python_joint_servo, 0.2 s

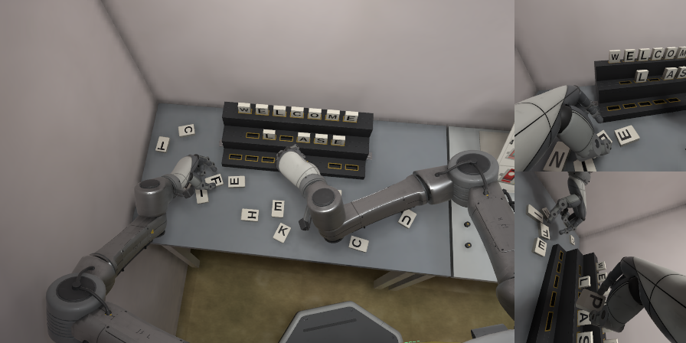R joints 62 24 -84 111 -2 -87 52, 618 62 1020, 57 -29 -77, 69 67 26, 17, tips 15 27 134, 17 71 135, 7 48 67, -11 47 60. L joints 61 70 -101 89 11 10 114, 653 297 916, -10 -53 -84, -98 19 0, 19, tips 15 -26 134, 17 -76 135, 7 -47 80, -11 -43 71. Torso joints 814. Base. Camera 198 185 2088, 35 -1 -94, -19 -98 -6
right.servo_j([1.077, 0.417, -1.459, 1.938, -0.031, -1.511, 0.913])
right.gripper.move(0.017)
right.move_thumb(0.015, 0.027, 0.134)
right.move_index(0.017, 0.071, 0.135)
right.move_middle(0.007, 0.048, 0.067)
right.move_ring(-0.011, 0.047, 0.060)
left.servo_j([1.056, 1.226, -1.771, 1.558, 0.192, 0.173, 1.983])
left.gripper.move(0.019)
left.move_thumb(0.015, -0.026, 0.134)
left.move_index(0.017, -0.076, 0.135)
left.move_middle(0.007, -0.047, 0.080)
left.move_ring(-0.011, -0.043, 0.071)
torso.move(0.814)
base.move(0.000, 0.000, 0.000)

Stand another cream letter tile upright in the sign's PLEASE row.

right.servo_j([1.171, 0.322, -1.536, 1.709, -0.047, -1.350, 0.818])
right.gripper.move(0.002)
right.move_thumb(0.016, 0.046, 0.129)
right.move_index(0.019, 0.054, 0.129)
right.move_middle(0.007, 0.048, 0.068)
right.move_ring(-0.011, 0.046, 0.060)
left.servo_j([1.057, 1.225, -1.772, 1.562, 0.195, 0.163, 1.989])
left.move_index(0.017, -0.075, 0.135)
left.move_middle(0.006, -0.047, 0.080)
left.move_ring(-0.011, -0.044, 0.071)
